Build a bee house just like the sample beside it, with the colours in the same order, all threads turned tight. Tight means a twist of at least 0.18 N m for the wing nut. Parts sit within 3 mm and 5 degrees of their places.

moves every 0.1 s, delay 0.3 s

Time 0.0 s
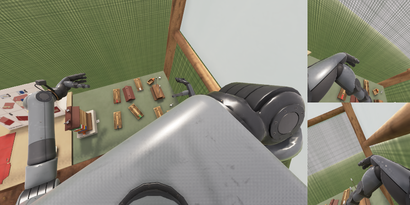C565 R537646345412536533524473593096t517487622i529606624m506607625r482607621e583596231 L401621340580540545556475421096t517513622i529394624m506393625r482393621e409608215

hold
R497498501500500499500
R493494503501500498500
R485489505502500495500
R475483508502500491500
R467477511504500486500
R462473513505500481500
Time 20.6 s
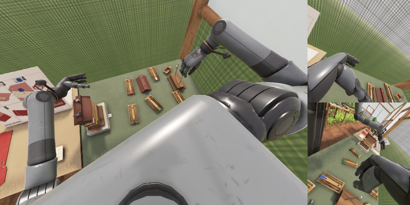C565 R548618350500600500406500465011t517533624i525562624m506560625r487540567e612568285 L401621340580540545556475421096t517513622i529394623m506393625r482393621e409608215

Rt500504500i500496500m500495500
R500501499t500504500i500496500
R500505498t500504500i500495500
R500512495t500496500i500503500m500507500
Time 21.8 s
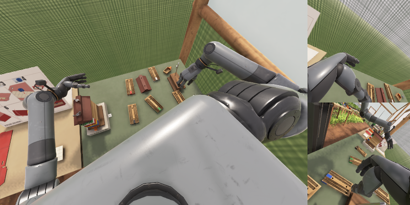C565 R549638342499600500408499462044t517517624i526577625m506577625r487540567e611572280 L401621340580540545556475421096t517513622i529394623m506393625r482393621e409608215

R500533489
R501527492500499500500
R500517495
R500509498
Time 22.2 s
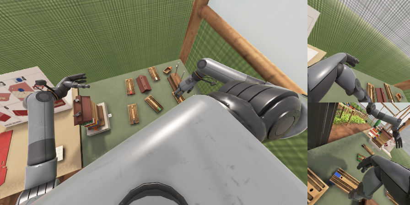C565 R549657335500600500409500459070t517503624i528590625m506590625r487540567e610577277 L401621340580540545556475421096t517513622i529394623m506393625r482393621e409608215

hold
hold
hold
R500500500
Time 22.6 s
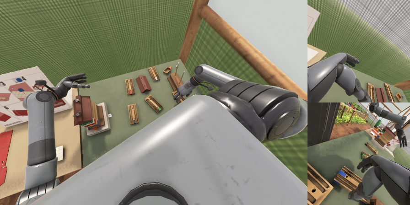C565 R549662334500600500409500458071t517503624i528590625m506590625r487540567e609579277 L401621340580540545556475421096t517513622i529394623m506393625r482393621e409608215

R500502500t500503500i500498500m500498500
R500506500
R500511500t500499500i500499500m500499500
R500514500t500501500i500499500m500499500
R500514500t500506500i500497500m500497499r500500499
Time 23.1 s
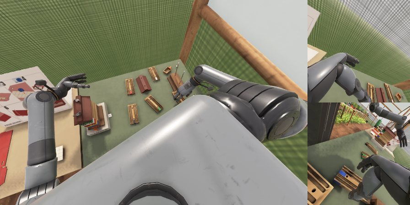C565 R549663334500600500409500458069t517504624i527589625m506589625r487540567e609579277 L401621340580540545556475421096t517513622i529394623m506393625r482393621e409608215

R500512499t500502500m500497500r500500501
R500508500t500503500i500495500m500495500r500500501
Rt500503500i500495500m500495500
Ri500495500m500495500
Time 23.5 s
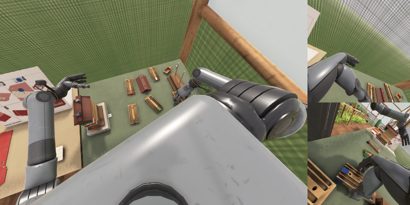C565 R549669334500600500409500458063t517507624i527587625m506587624r487540566e607582278 L401621340580540545556475421096t517513622i529394623m506393625r482393621e409608215

Rt500504500i500495500m500495500r500500499
Rt500499500i500499500m500499500
Rt500504500i500499500m500499500
Rt500510499i500497500m500497499r500500497
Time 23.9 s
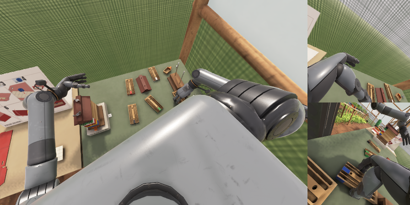C565 R549670334500600500409500458055t517509624i527581625m506581625r487540567e607583278 L401621340580540545556475421096t517513622i529394623m506393625r482393621e409608215

Rt501514499i500494500m500495499
Rm500494499r500500497
Rt501513499i499491499m500492499r500500497
Rr500500497
Rr500500497
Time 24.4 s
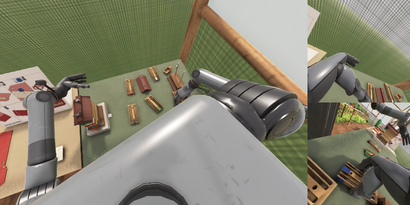C565 R550670334500600500409500458054t517511624i527581625m506581625r487540564e607583278 L401621340580540545556475421096t517513622i529394623m506393625r482393621e409608215

R499497500t501514499r500500497
R500491500
R503482500i500493500r500501498
R507473501
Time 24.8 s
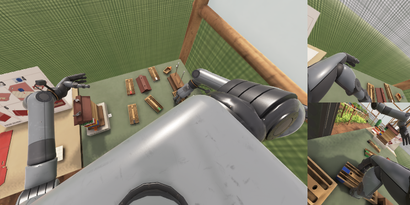C565 R549670334500600500409500458053t517511624i527580625m506580625r487540560e607583278 L401621340580540545556475421096t517513622i529394623m506393625r482393621e409608215

R512463502
R516455505500501500500r500501499
R519451507
R520449509
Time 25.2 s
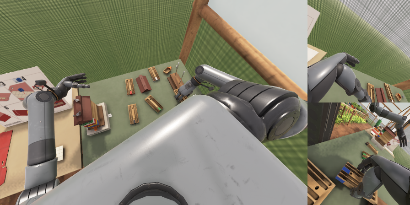C565 R552660335500600500409500458053t517511624i527580625m506580625r487541558e609579277 L401621340580540545556475421096t517513622i529394623m506393625r482393621e409608215

R520449513
R519451517499501500500e504486504
R517454520e503487509
R514457524499502500500e501490515
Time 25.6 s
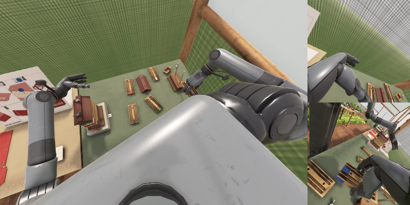C565 R560639338500600501409500459053t517511624i527580625m506580625r487542557e613570273 L401621340580540545556475421096t517513622i529394623m506393625r482393621e409608215

R509460530e499491524
R503466535500502500500e497491530
R495475539500502500500e494490537
R486485540500502500500e491490540
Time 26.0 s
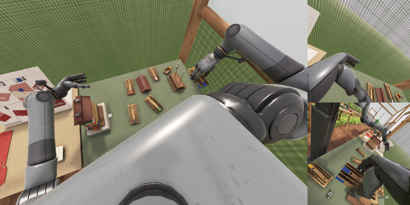C565 R567617349500600500408499461053t517511624i527580625m506580625r487542557e614564279 L401621340580540545556475421096t517513622i529394623m506393625r482393621e409608215

R475498536500502500500e489492537
R468509529501502500500e488493533
R465516519
R467519510501501500500
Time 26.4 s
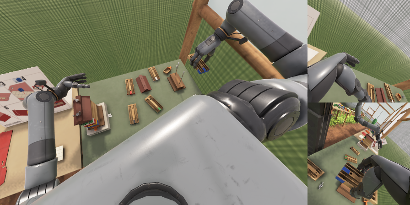C565 R561610366499600499407499464053t517511624i527580625m506580625r487542557e610560295 L401621340580540545556475421096t517513622i529394623m506393625r482393621e409608214

R475519504
R484516501
R493510499
R498505499
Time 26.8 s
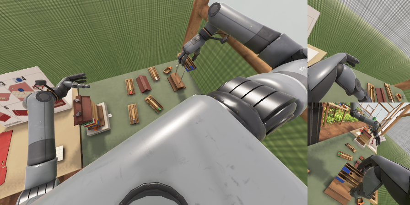C565 R548618372500600499406500465053t517511624i527580625m506580625r487542557e606559305 L401621340580540545556475421096t517513622i529394623m506393625r482393621e409608214

hold
hold
hold
R500501499500500501500
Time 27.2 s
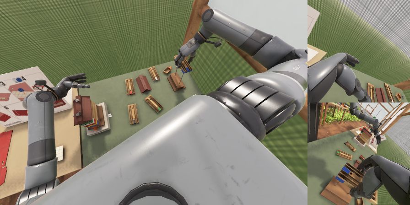C565 R546620372500600500406500465053t517511624i527580625m506580625r487542557e605561305 L401621340580540545556475421096t517513622i529394623m506393625r482393621e409608215

R499502498
R499503498
R499504498500500501500
R500504498
R500505499
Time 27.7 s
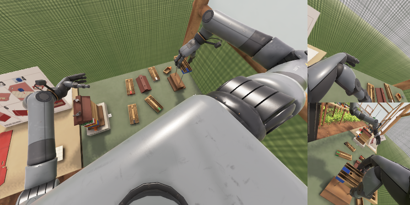C565 R546621371499600500406499465053t517511624i527580625m506580625r487542557e605561305 L401621340580540545556475421096t517513622i529394623m506393625r482393621e409608215

R500505500
R500505500
R500504500
R500504500
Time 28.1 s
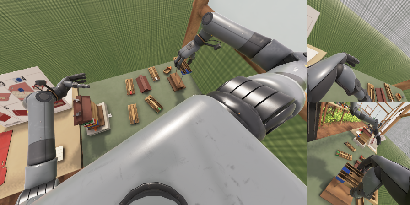C565 R546623371498600500406498465053t517511624i527580625m506580625r487542557e605562304 L401621340580540545556475421096t517513622i529394623m506393625r482393621e409608215

R500504500
R500504500e500497501
R500503500e500497501
hold
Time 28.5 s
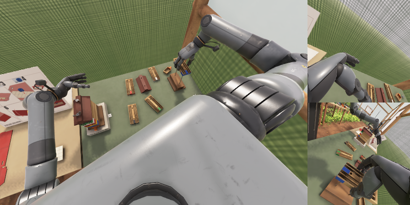C565 R546625371498600500406498465053t517511624i527580625m506580625r487542557e605563305 L401621340580540545556475421096t517513622i529394623m506393625r482393621e409608215

hold
hold
R500507499
R500516499
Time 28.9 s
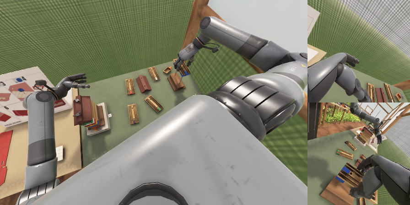C565 R546627371498600500406498465053t517511624i527580625m506580625r487542557e605563305 L401621340580540545556475421096t517513622i529394623m506393625r482393621e409608215

R500525500
R500531500
R499532500
R500533500
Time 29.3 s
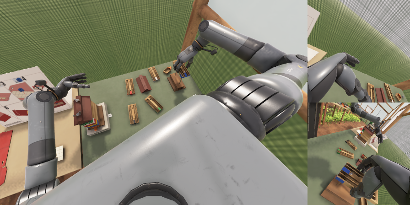C565 R546631371498600500406498465053t517511624i527580625m506580625r487542557e605565305 L401621340580540545556475421096t517513622i529394623m506393625r482393621e409608215

R500533500
R500532499
R500528499
R500524500t502511499i500495499m500495499r500501499e493510504
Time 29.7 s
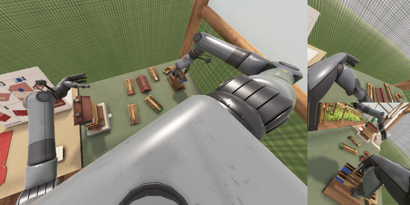C565 R545646371498600499406497465053t517511624i527580625m506580625r487542557e602572306 L401621340580540545556475421096t517513622i529394623m506393625r482393621e409608215

R500516500t501504500i500498500m500498500r500500499
R500508500t500499500i500501500m500501500r500499500
Rt499499500i500501500r500499501
R500500500t499498500i500502500m500502500
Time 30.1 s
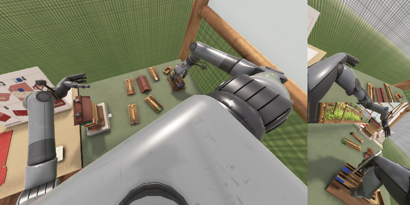C565 R545658371498600499406498465053t517510624i527581625m506581625r486543557e598578307 L401621340580540545556475421096t517513622i529394623m506393625r482393621e409608214

Rt500498500i500502500m500503500
Rt500495500i501506500m500506500r500500501
Rt500494500i501508500m500508500r500499505
Rt500496500r500499505
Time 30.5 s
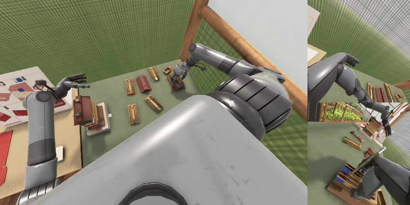C565 R545659371498600500406498465058t517508624i527583625m506583625r487542557e598579307 L401621340580540545556475421096t517513622i529394623m506393625r482393621e409608215

R500499500r500499506
R500494500r500500505
R500487500
R500477499r500500502
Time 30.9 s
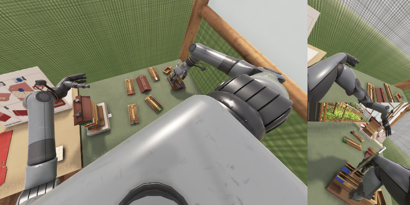C565 R545659371498600500406498465071t517503624i528591625m506591625r487540563e598579307 L401621340580540545556475421096t517513622i529394623m506393625r482393621e409608215

R500469499
R500462500
R501458499
R503460494502500500500
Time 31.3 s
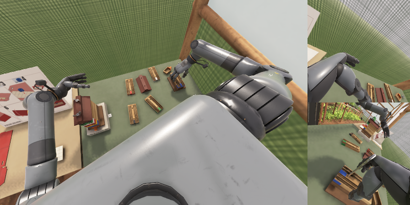C565 R545652371498600500406498465071t516503624i528591625m506591625r487540566e600576306 L401621340580540545556475421096t517513622i529394623m506393625r482393621e409608214

R505465487505500499500
R510473475510500499500e520491462
R516482465514501498500e522501441
R522492456515502497500e520500429
